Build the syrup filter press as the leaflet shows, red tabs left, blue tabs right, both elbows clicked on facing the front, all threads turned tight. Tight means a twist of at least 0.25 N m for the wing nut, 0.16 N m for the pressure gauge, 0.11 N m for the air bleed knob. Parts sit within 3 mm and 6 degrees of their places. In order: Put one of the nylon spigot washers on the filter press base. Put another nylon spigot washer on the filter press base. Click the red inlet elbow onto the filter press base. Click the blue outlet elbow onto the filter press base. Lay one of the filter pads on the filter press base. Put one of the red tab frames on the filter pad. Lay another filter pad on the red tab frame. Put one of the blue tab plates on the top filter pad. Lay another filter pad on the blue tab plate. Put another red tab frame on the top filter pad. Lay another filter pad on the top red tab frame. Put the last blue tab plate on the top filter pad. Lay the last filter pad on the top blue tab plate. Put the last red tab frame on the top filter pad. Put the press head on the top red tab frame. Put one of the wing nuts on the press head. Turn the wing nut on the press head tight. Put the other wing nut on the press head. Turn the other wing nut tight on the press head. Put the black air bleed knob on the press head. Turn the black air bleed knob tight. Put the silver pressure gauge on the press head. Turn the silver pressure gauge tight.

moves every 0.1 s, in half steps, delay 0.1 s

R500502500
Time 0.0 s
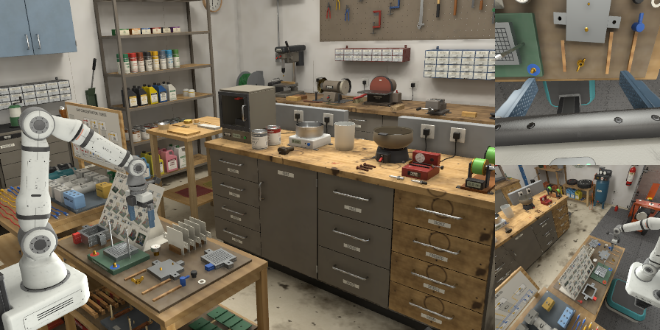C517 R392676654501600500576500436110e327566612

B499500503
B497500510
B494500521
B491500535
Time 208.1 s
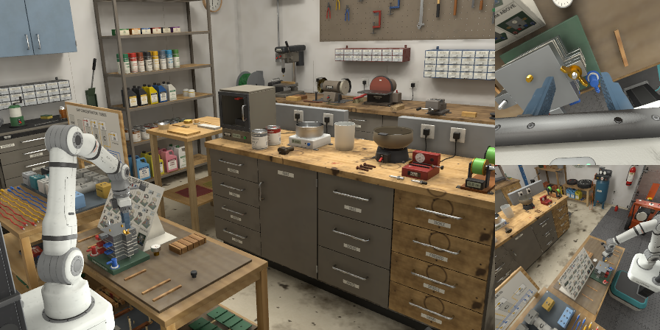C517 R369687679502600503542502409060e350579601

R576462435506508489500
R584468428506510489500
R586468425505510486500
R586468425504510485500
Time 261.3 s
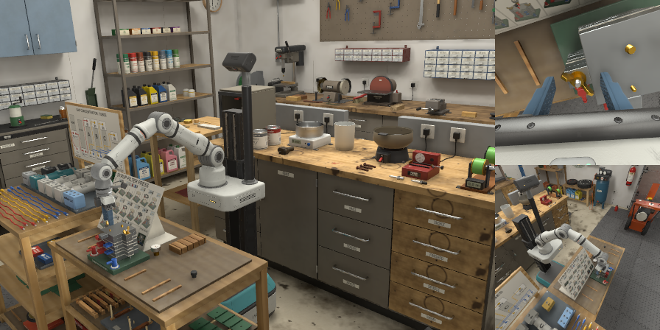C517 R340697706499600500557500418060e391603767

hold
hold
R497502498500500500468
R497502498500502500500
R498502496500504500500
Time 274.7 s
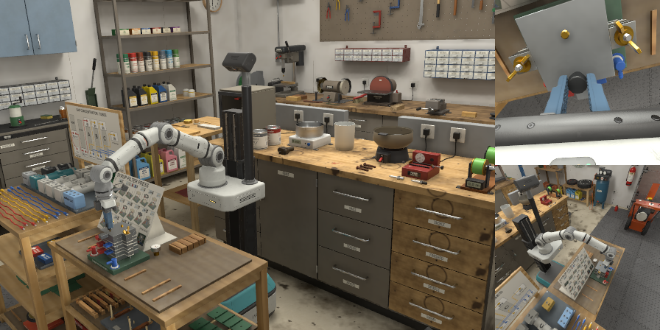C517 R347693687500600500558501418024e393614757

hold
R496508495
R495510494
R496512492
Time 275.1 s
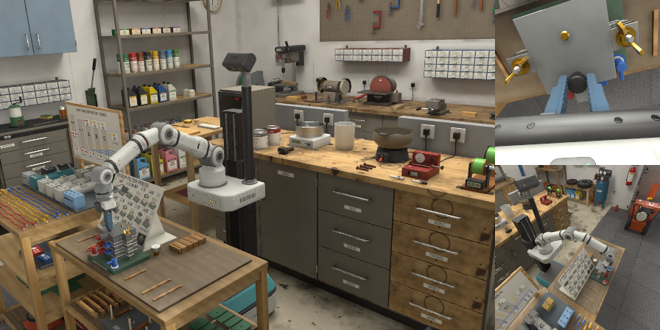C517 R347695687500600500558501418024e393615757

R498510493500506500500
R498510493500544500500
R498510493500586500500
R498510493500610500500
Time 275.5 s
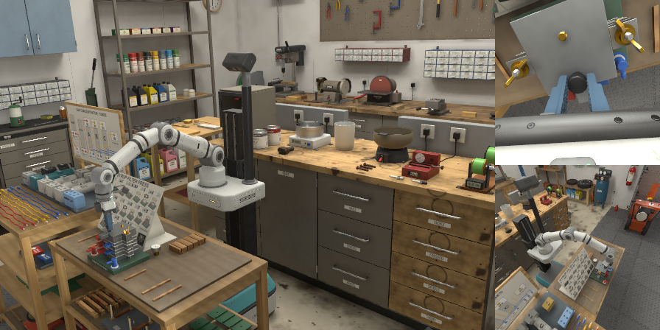C517 R347695687500600500540500408024e393615757

R498510493500614500500
R498510493500614500500
R498510493502614501500
R498510493502616501500
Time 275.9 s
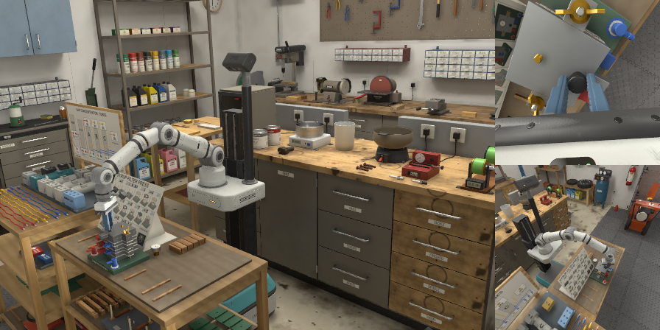C517 R347695687500600500472500404024e393614757

R498512493500616503500
R496512492500614500500
R496512492500614500500
R496512492499614502500
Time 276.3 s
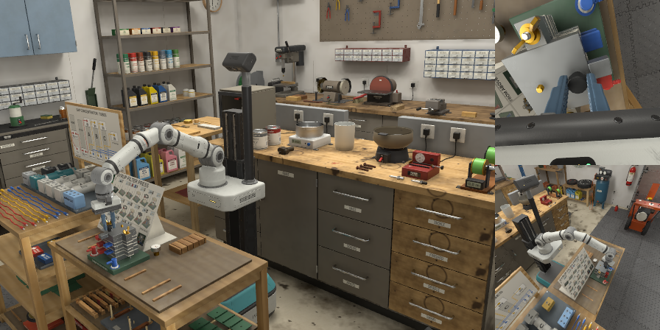C517 R347695687499600500407499464024e393615757

R496512492499614502500
R496512492502614501500
R496512492502616501500
R496512492500616503500
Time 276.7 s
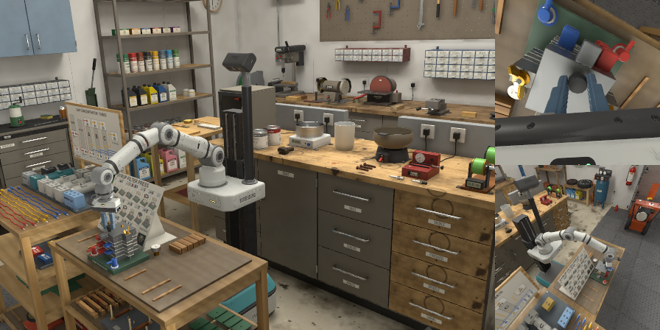C517 R347695687499600501410499543024e393615756

R496512492500614503500
R496512492502614501500
R496512492502614501500
R496512492502614501500
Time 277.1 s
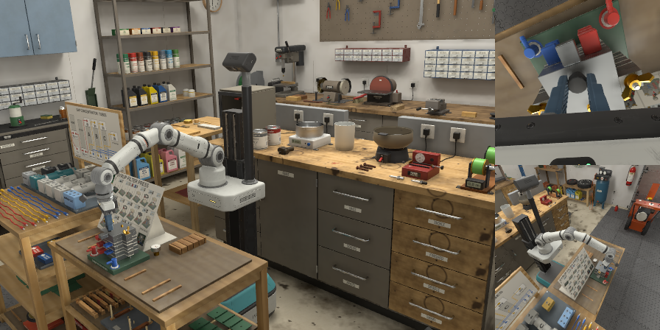C517 R347695687499600500469500595024e393615757

R496512492502614501500
R495512494502616501500
R495512494502616501500
R495512494502614501500
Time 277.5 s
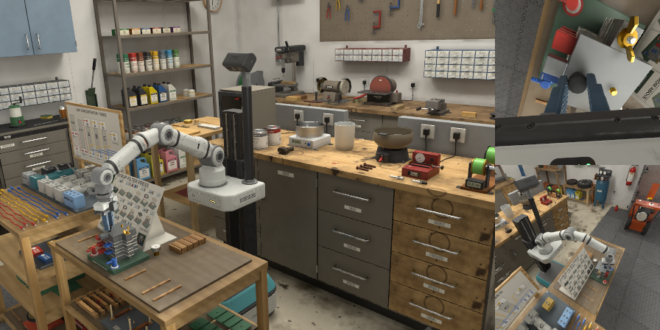C517 R347695687499600500538500592024e393615757

R495512494502614501500
R495512494502614501500
R495512494500616500500
R495512494500616500500
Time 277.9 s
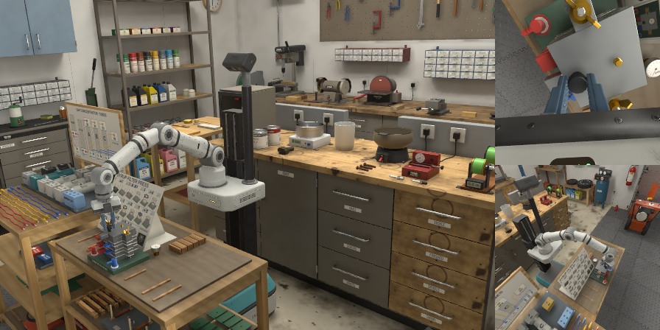C517 R347695687500600500596500526024e393615757

R496512495502608501500
R495512494502570501500
hold
hold
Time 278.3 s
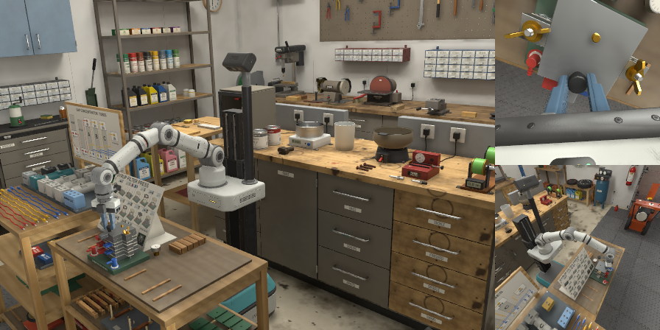C517 R347695687500600500595500468024e393615757

hold
R496504495500500500500
hold
hold
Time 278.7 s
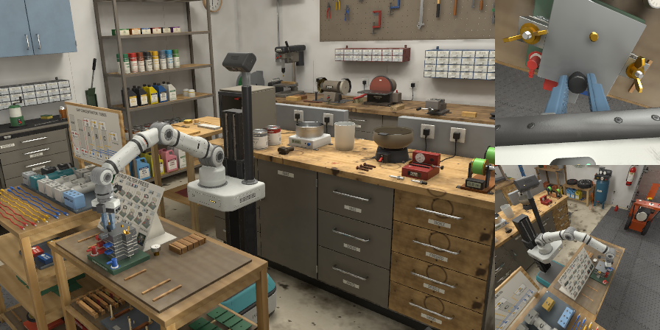C517 R347695687500600500594500466024e393614757

hold
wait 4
R496508495500500500510
R496510495502492501509
R495512494503454500500
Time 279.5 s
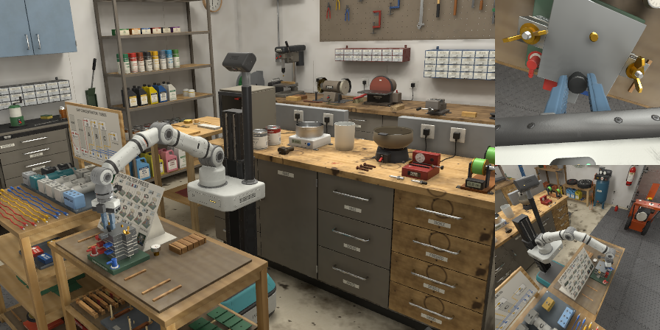C517 R347696687500600500595500468034e393615757

R496504492501412498500
R495502494500390500500
R496500495500386500500
R496502495501386498500
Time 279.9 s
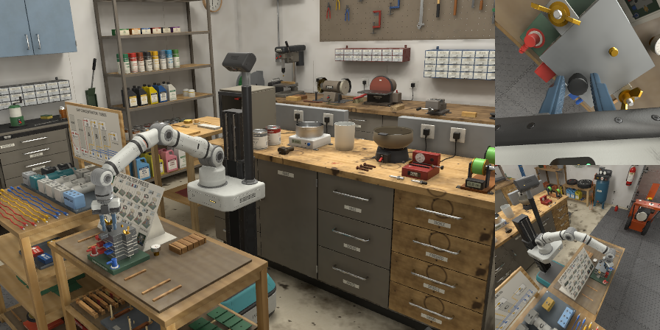C517 R347696687499600501593501537033e393615756

R495504494501386498500
R495504494500384497500
R496502495500384497500
R496502495501386498500
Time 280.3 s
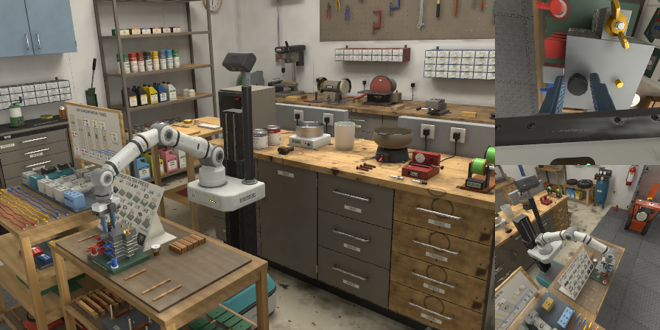C517 R347696687500600501536499593033e393615756

R495502494500386500500
R496504492500386500500
R496502495501386498500
R496502495501386498500
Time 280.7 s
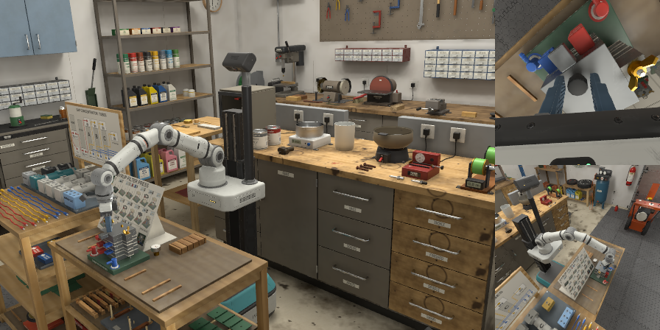C517 R347696687499600501457499590033e393615756

R495502494501384498500
R495504494501384498500
R496504495501386498500
R496502495500386500500
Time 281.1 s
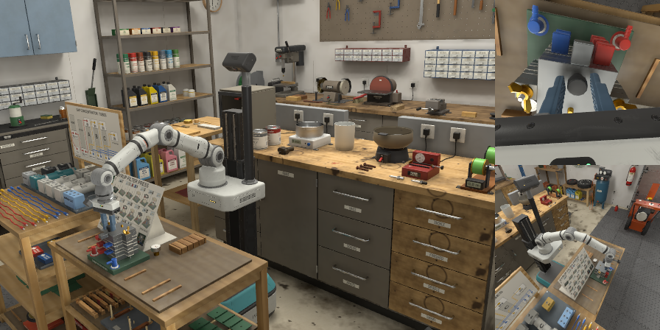C517 R347697687499600501404499529033e393615756

R496502495498386499500
R496502495501386498500
R495502494501386498500
R496502492500384500500
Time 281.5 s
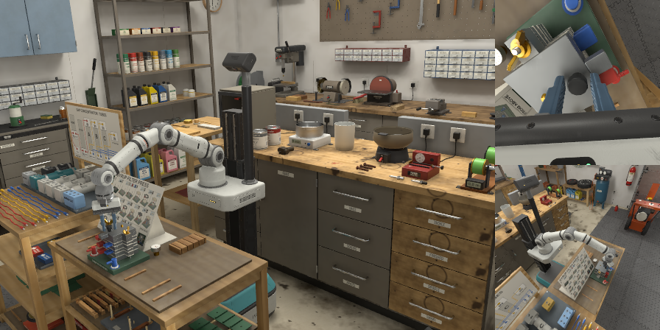C517 R347696687499600500413499450033e393615757

R496502495500384500500
R496502495501386498500
R495504494501386498500
R495504494501386498500
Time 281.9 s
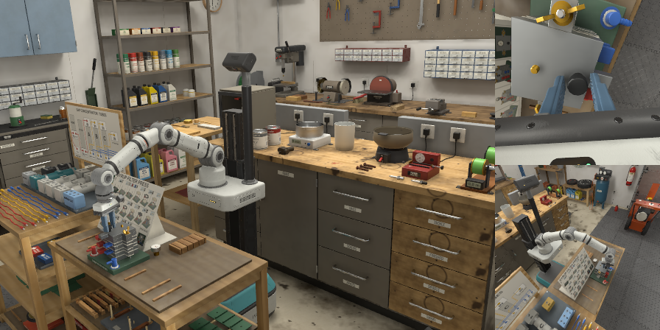C517 R347696687499600500478500403033e393615757

R496502495501386498500
R498502493498386499500
R498504493498392499500
R496502495500430500500
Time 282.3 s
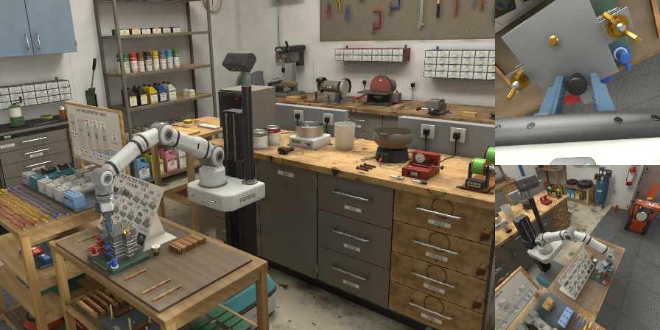C517 R347697687500600500555500416033e393615757

hold
hold
R495502494501500498500
hold
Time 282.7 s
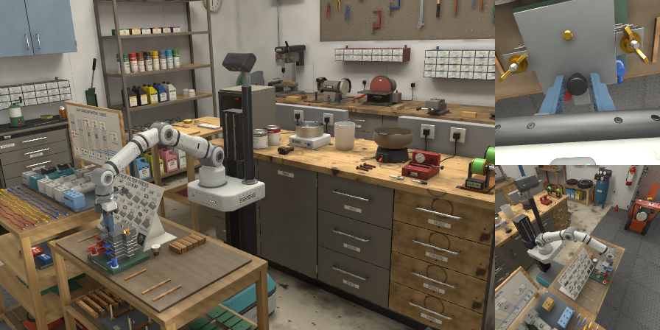C517 R347696687499600500564500423033e393615757

hold
R496504495500502500467
R496504495500510500500
R496502495500548500500
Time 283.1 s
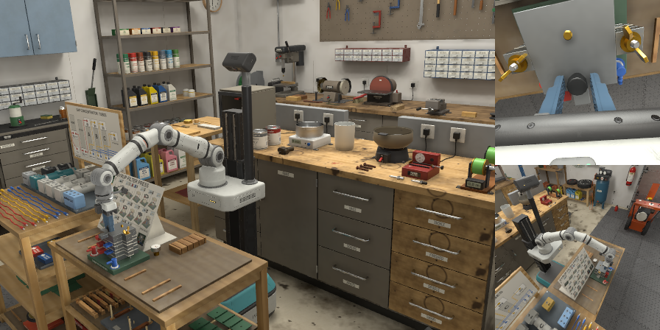C517 R347697687500600500562500422029e393615757

R496502495500588500500
R496502495499610502500
R496502495499614502500
R496502495500614500500
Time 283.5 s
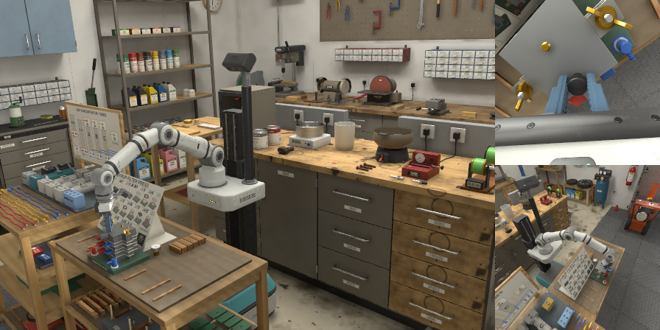C517 R347697687499600500497500400023e393614757

R496502495500614500500
R496502495500616500500
R495502494500616500500
R495502494500614500500
